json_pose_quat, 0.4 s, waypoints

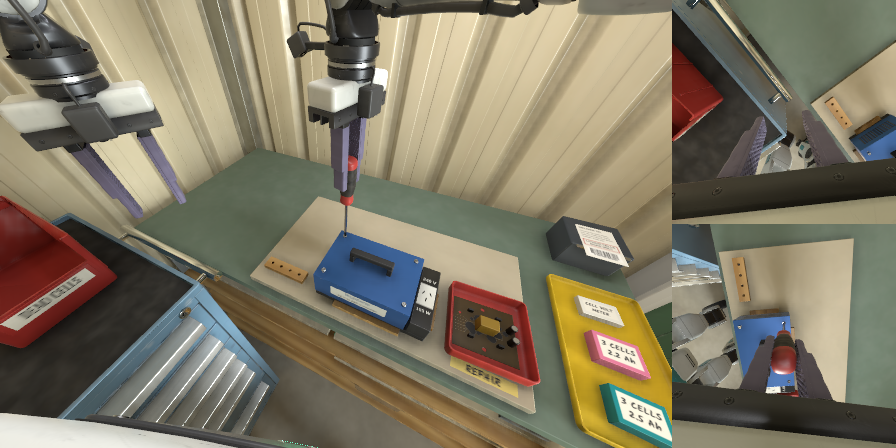R 508 40 258, 0 0 -100, 86 -52 0, 29. L 400 350 256, 0 0 -100, 68 -74 0, 53. Base. Head 8 45. Camera 150 11 497, 70 10 -71, 14 -99 0
{"right": {"position": [0.508, 0.040, 0.258], "rotation": [0.001, 0.871, 0.491, 0.000], "gripper": 0.029}, "left": {"position": [0.400, 0.350, 0.256], "rotation": [0.001, 0.932, 0.362, 0.001], "gripper": 0.053}, "base": [0.000, 0.000, 0.000], "head": [0.138, 0.787]}

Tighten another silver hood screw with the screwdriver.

{"right": {"position": [0.507, 0.040, 0.265], "rotation": [0.001, 0.660, 0.751, 0.001], "gripper": 0.000}, "left": {"position": [0.400, 0.349, 0.256]}}
